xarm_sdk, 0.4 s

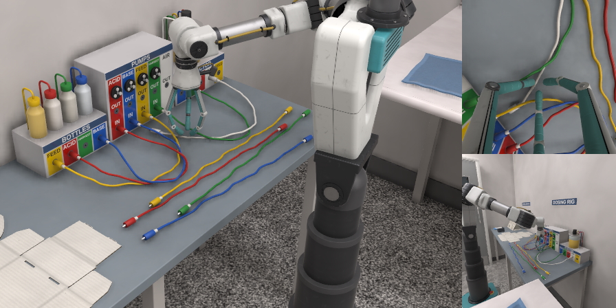R 540 -287 812, 0 0 -100, -41 91 0, 20, tips 0 -16 200, 14 8 199, -14 8 199. Base. Camera -275 1092 1795, 37 -75 -55, -89 -46 3
arm.set_servo_cartesian([540.3, -287.4, 811.8, 179.8, -0.2, -155.5])
arm.set_gripper_position(96)
arm.move_thumb(0.0, -16.1, 199.9)
arm.move_index(14.2, 7.9, 199.5)
arm.move_middle(-14.3, 8.0, 199.3)
base.move(0.0, 0.0, 0.0)

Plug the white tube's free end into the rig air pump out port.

arm.set_servo_cartesian([544.6, -285.8, 788.5, 180.0, 0.3, -156.2])
arm.set_gripper_position(55)
arm.move_thumb(0.0, -10.1, 199.9)
arm.move_index(10.2, 5.9, 199.5)
arm.move_middle(-10.3, 6.0, 199.3)
base.move(0.1, -0.1, 0.0)
